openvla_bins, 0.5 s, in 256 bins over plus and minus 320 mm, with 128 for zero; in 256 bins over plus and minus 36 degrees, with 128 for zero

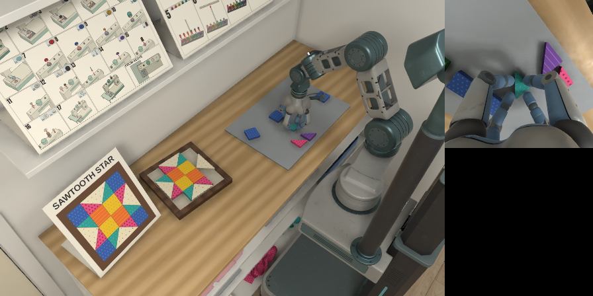R 289 -101 1658, 1 65 76, -66 57 -48, 32, tips 0 -25 157, 25 0 157, 0 26 157, -26 0 157. Base. Camera 1229, -1 -65 -76

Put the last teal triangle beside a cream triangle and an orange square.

128 128 128 128 128 128 27 128 131 128 124 128 128 128 125 128 131 128 128 128 128 128
